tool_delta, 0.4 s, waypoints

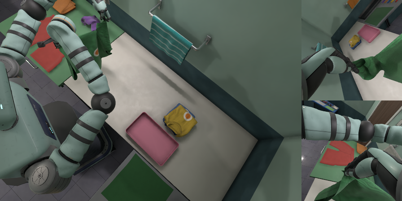R -354 650 458, -22 97 -12, -48 0 87, 0, tips 12 33 105, 18 40 105, 3 39 106. L -169 641 612, 1 100 0, -75 0 67, 0, tips 8 -48 101, 17 -33 102, 2 -53 105. Base. Camera 1037, 9 95 31, 100 -10 0

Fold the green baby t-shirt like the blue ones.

R496516534500497500500t506539476i496476485m502485491 L503521502499500495500t510471480i497516489m502511495 B500500500
